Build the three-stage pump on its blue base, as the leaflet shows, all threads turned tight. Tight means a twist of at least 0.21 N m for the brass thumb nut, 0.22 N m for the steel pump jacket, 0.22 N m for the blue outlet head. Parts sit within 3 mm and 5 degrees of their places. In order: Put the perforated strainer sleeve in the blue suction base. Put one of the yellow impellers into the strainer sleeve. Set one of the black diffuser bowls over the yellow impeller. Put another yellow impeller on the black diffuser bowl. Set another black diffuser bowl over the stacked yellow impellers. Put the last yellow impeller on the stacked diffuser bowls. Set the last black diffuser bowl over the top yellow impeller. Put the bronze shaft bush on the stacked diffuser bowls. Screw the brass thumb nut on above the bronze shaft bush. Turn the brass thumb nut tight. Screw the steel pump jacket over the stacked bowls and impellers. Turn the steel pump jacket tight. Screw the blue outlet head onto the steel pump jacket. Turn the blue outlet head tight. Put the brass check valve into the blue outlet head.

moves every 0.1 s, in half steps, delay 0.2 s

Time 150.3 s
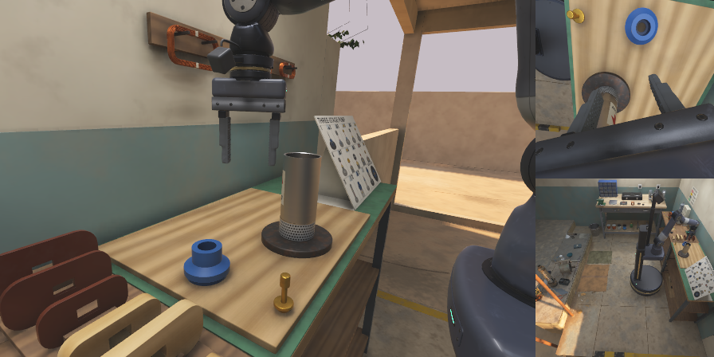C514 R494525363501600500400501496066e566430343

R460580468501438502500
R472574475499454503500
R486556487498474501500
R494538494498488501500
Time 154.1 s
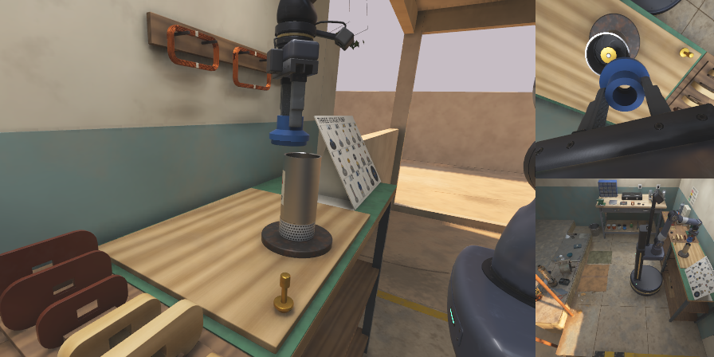C514 R518506382500600500531500405047e590422343

R509512508500488500500
R504502502
hold
hold
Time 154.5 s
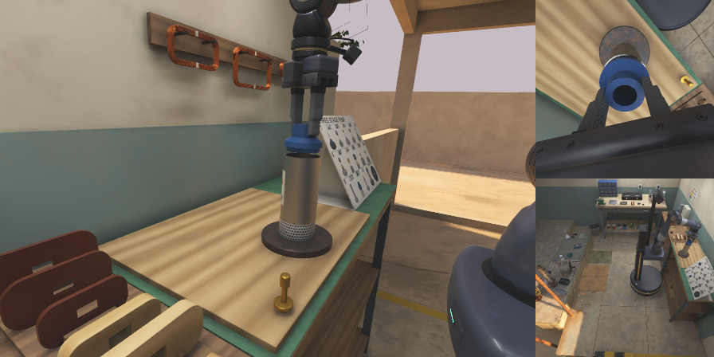C514 R523510386500600500546500411047e590422343

hold
R502504499500500500504
R502512499
R502514499
R503510501
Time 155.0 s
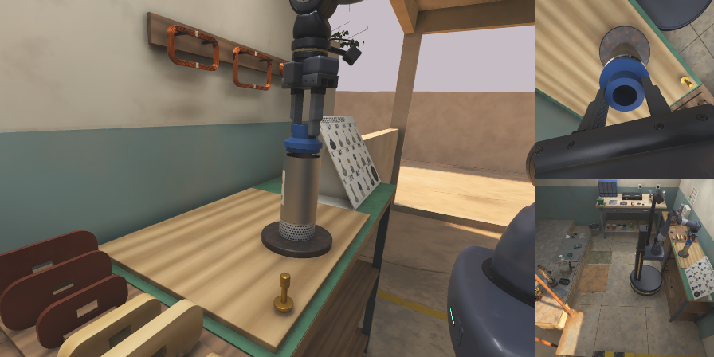C514 R523511386500600500546500411047e590422343

R503504501
hold
hold
R503500501500544500500
R503500501500588500500
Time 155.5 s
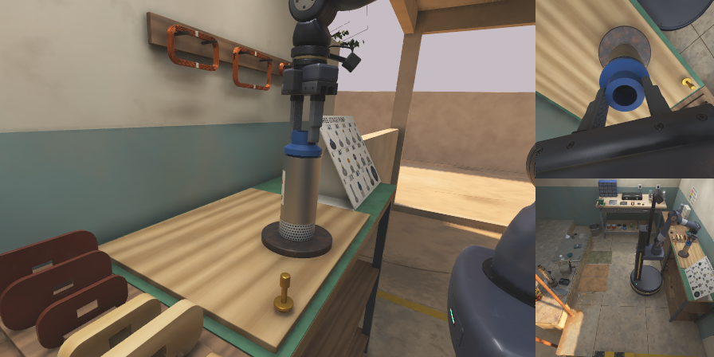C514 R523513386500600500546500411047e589422344

R503500501500604500500
R503500501500604500500
R503500501500606500500
R503500501500606500500
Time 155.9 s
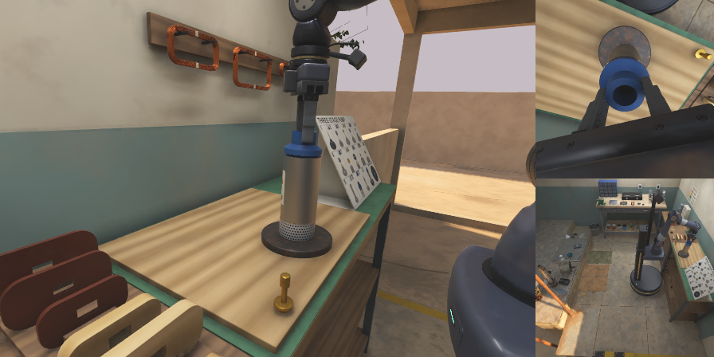C514 R523513386500600500487500401047e589422344

R503500501500604500500
R501500502500604500500
R503500501500604500500
R503500501500604500500
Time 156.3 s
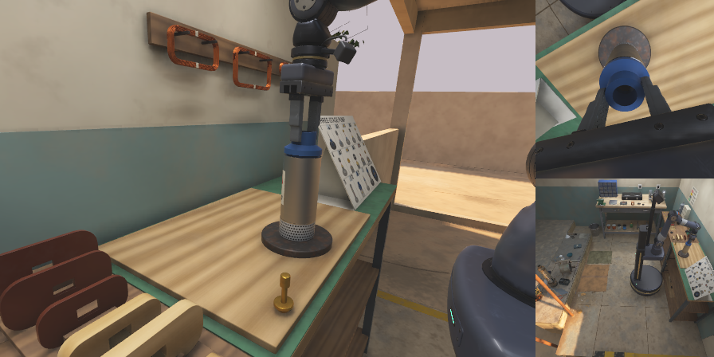C514 R523513386500600500426500432047e589422344

R503500501500604500500
R503500501500604500500
R503500501500604500500
R504500502500604500500
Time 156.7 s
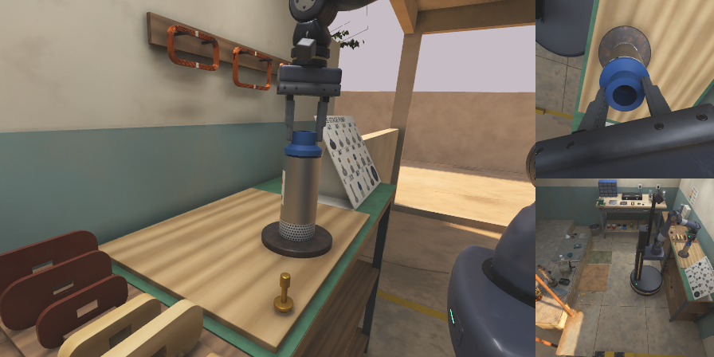C514 R523513386500600500401500514047e589422344

R504500502499606498500
R504498502499606498500
R503498501500604500500
R503498501500604500500
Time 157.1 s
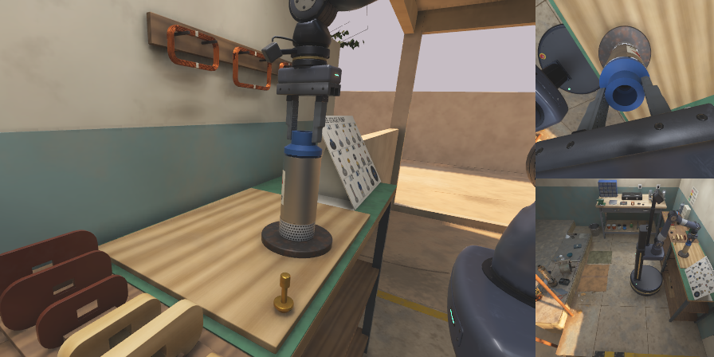C514 R523513386500600500432500574047e589422344

R503498501500604500500
R503498501499598498500
R503498501499560498500
R503498501500520500500
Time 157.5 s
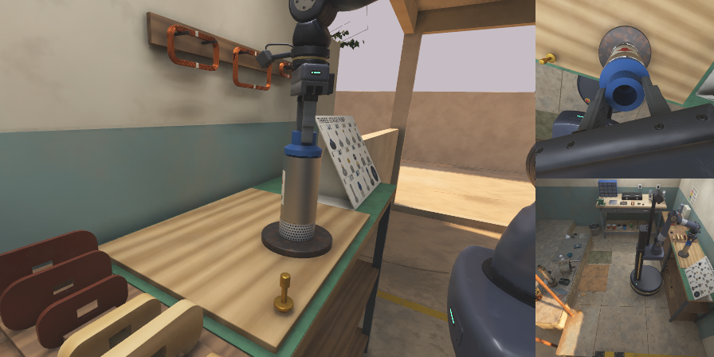C514 R523513386500600500514500599047e589422344

hold
R503498501500500500500
R503502501500500500510
hold
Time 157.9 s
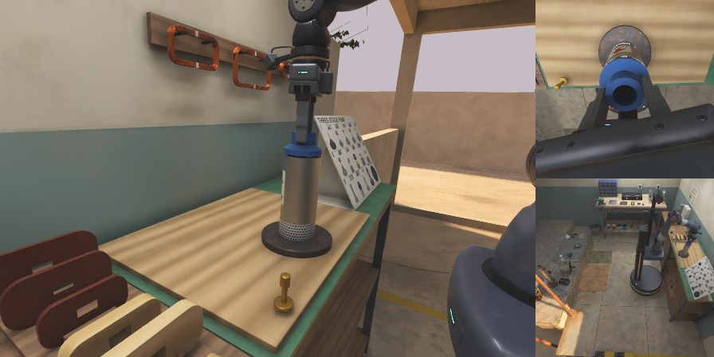C514 R523513386500600500531500595047e589422344

hold
hold
R502498499500492500500
R502498499500456500500
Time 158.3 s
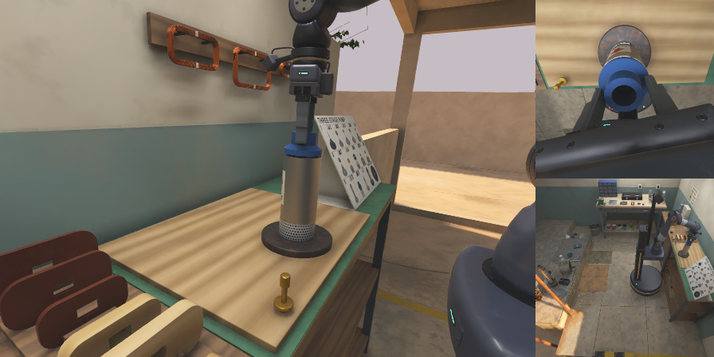C514 R523514386500600500531500595057e589423344

R501500502500416500500
R501500502500398500500
R501498502500394500500
R502498499500392500500
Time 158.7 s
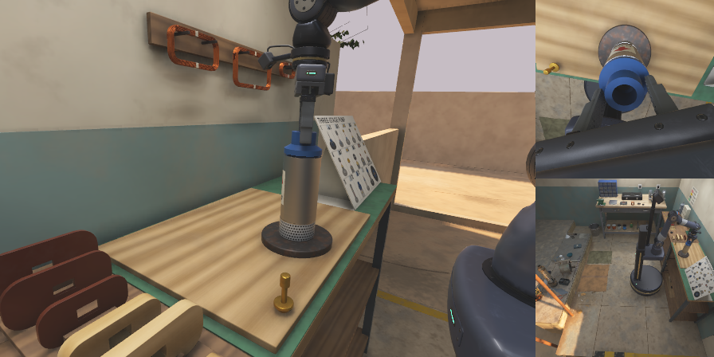C514 R523514386500600500489500599057e589423344

R502500499498392501500
R502500499498394501500
R501498502500394500500
R501498502500392500500
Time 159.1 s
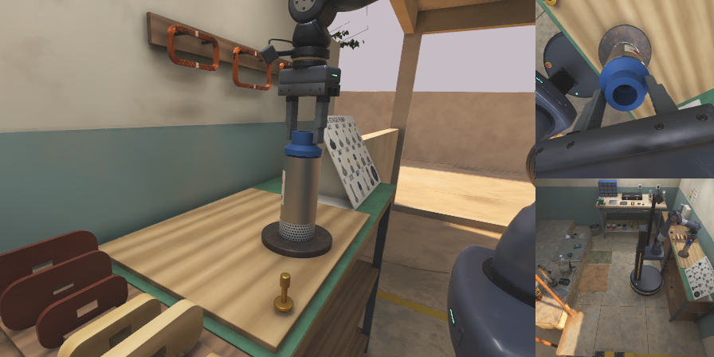C514 R523514386500600500427500568057e589423344

R502500499500394500500
R502500499500394500500
R500498500500394500500
R501498502498392501500
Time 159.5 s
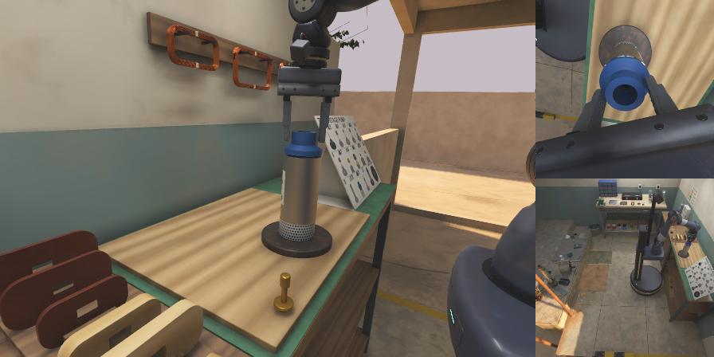C514 R523514386500600500401500485057e589422344

R503500501498392501500
R503500501500394500500
R500498500500392500500
R500498500500392500500
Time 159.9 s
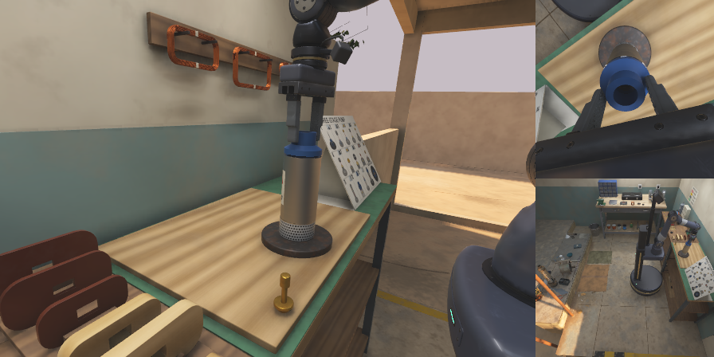C514 R523514386500600500434500425057e589422344

R502500499500392500500
R502500499500392500500
R501498502500394500500
R501498502500394500500
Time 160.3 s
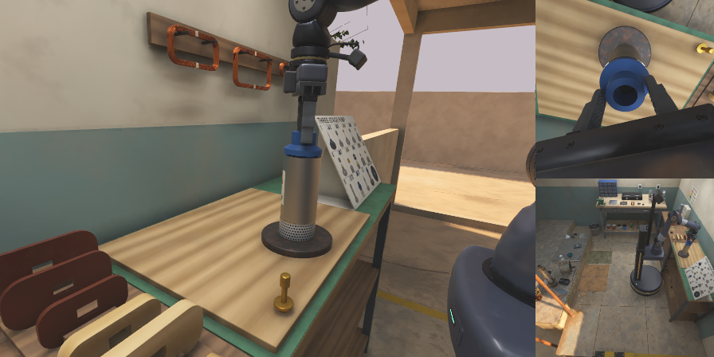C514 R523513386500600500510500400057e589422344

R503500501500394500500
R502500499500394500500
R502498499500392500500
R500498500498392501500
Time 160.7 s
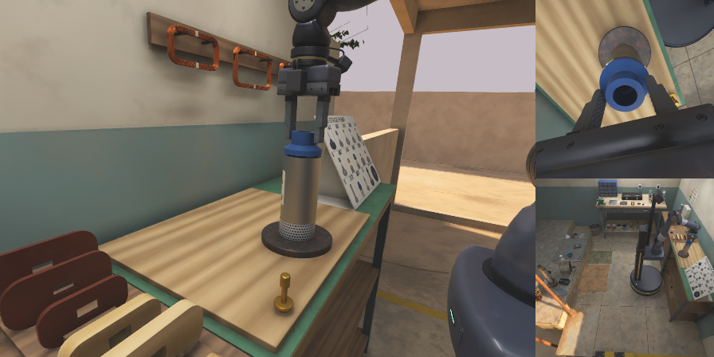C514 R523513386500600500578500437057e589423344

R501498502498402501500
R503500501500438500500
hold
R500500500500496500500
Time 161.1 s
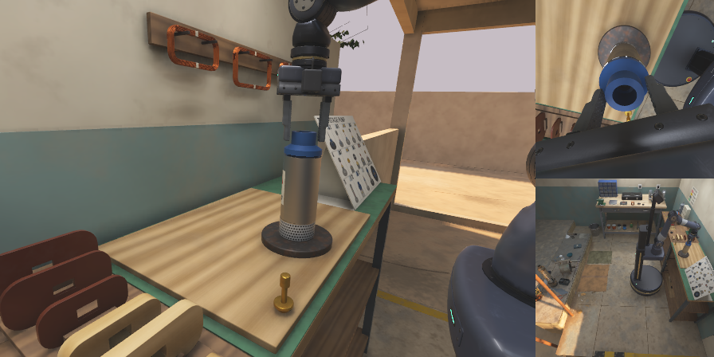C514 R523513386500600500599500517057e589423344

R500498500500500500484
hold
hold
R503500501
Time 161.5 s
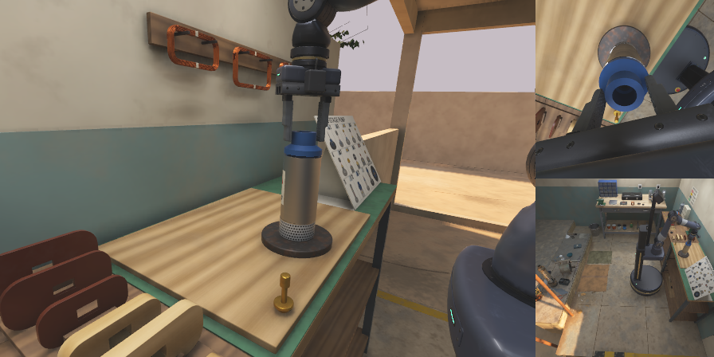C514 R523513386500600500598500521057e589423344

hold
hold
hold
hold
R503500501500508500500
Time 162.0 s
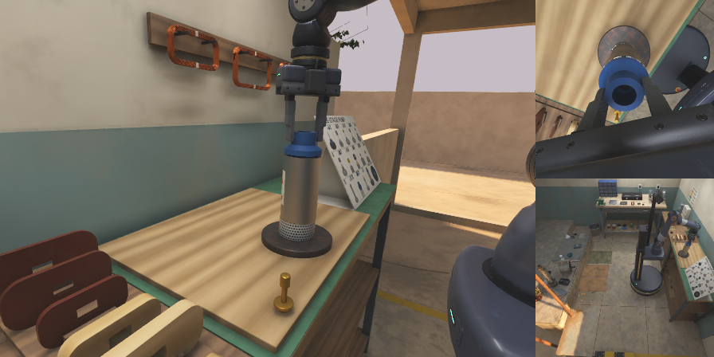C514 R523513386500600500598500521047e589423344

R503500501500544500500
R503500501500584500500
R503500501500604500500
R503500501500606500500
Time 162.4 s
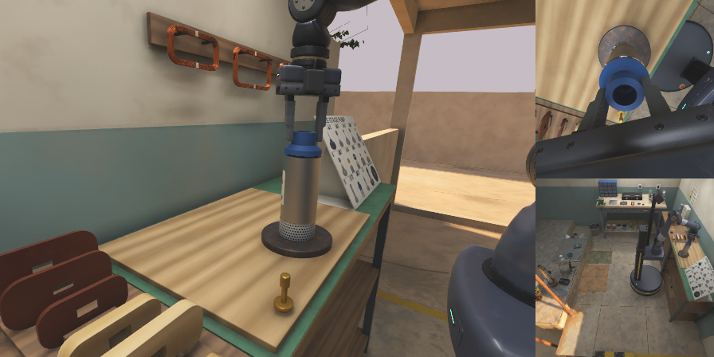C514 R523513386500600500600500507047e589422344

R503500501500608500500
R503500501500606500500
R503500501500606500500
R503500501500606500500
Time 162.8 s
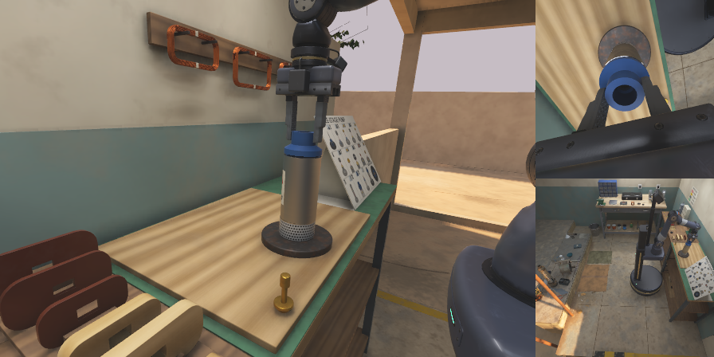C514 R523513386500600500575500434047e589422344

R503500501500606500500
R503500501499608498500
R503500501499608498500
R503500501500606500500
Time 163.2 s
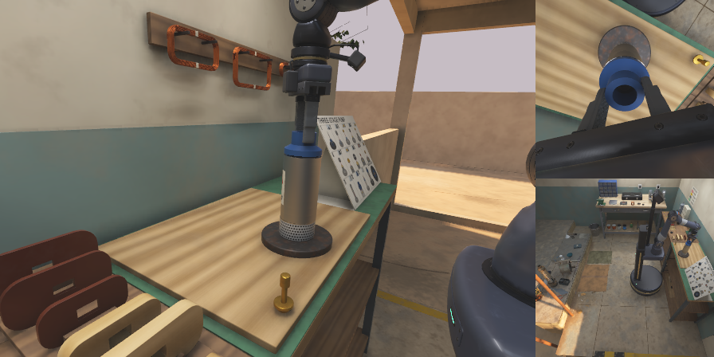C514 R523513386499600500505500400046e589422344

R503500501500606500500
R503500501500606500500
R503500501500606500500
R503500501502608499500
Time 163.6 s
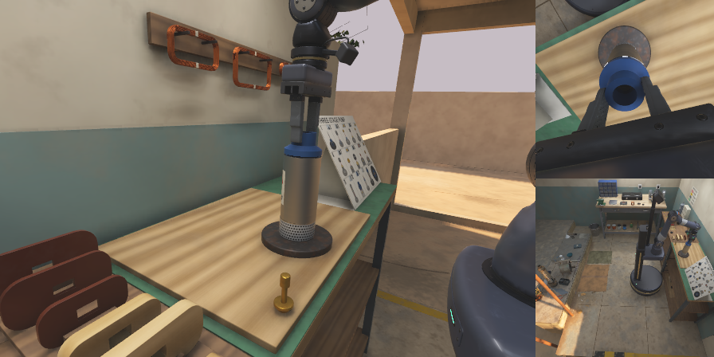C514 R523513386500600500424500435046e589422344

R503500501502606499500
R503500501500608500500
R503500501500608500500
R503500501500608500500
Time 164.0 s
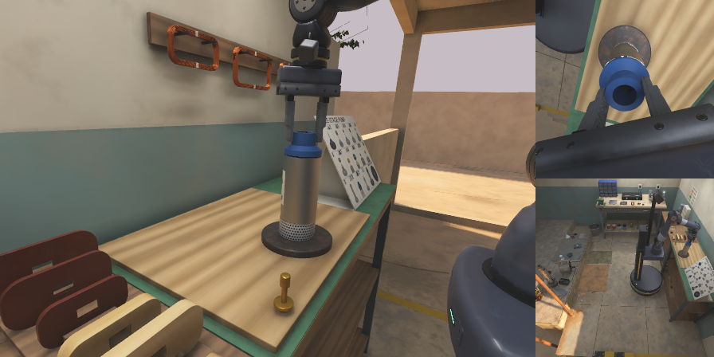C514 R523514386500600500400500509046e589422344

R503500501500606500500
R503500501500606500500
R503500501500608500500
R503500501500606500500
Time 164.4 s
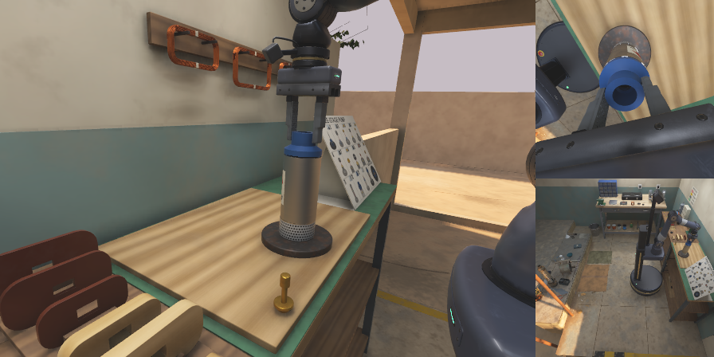C514 R523514386500600500438500579046e589422344

R503500501500606500500
R503500501500600500500
R503500501500562500500
R503500501500524500500
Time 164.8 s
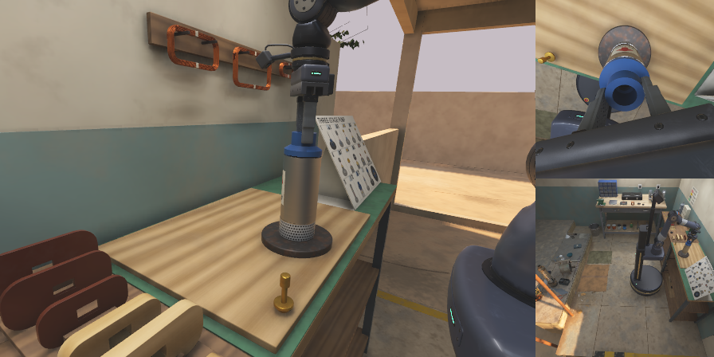C514 R523514386500600500503500600046e589422344

hold
hold
R503500501500498500510
hold
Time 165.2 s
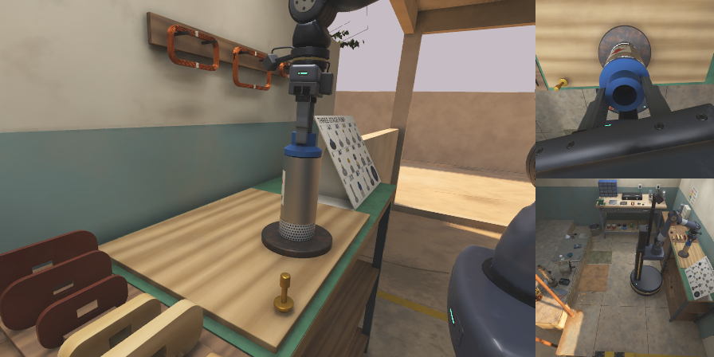C514 R523514386500600500532500595046e589422344

hold
hold
R500498500500492500500
R500498500500456500500
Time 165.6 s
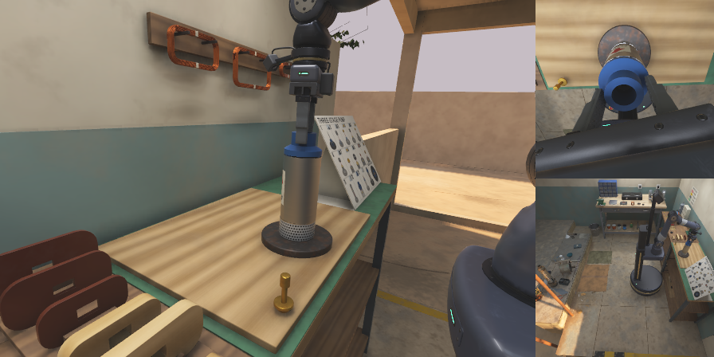C514 R523514386500600500531500595056e589422344

R500498500500416500500
R503500501500396500500
R503500501500394500500
R503500501500394500500
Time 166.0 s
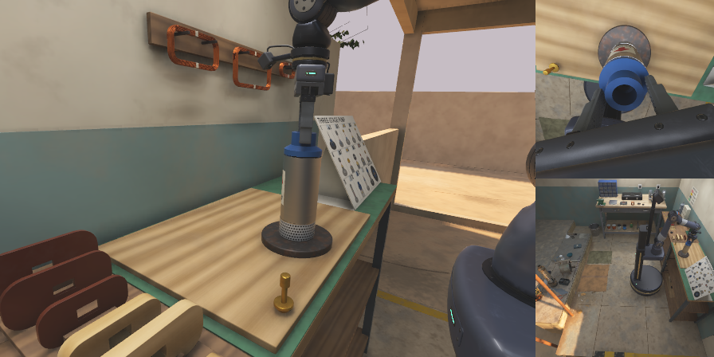C514 R523514386500600500499500600056e589423344

R500498500498394501500
R500498500498392501500
R501500502500392500500
R503500501500392500500
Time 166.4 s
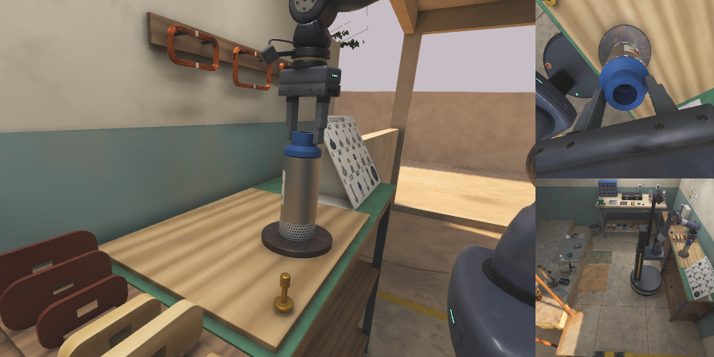C514 R523514386500600500427500569056e589422344

R502500499500394500500
R502498499500394500500
R500498500500392500500
R501500502500392500500
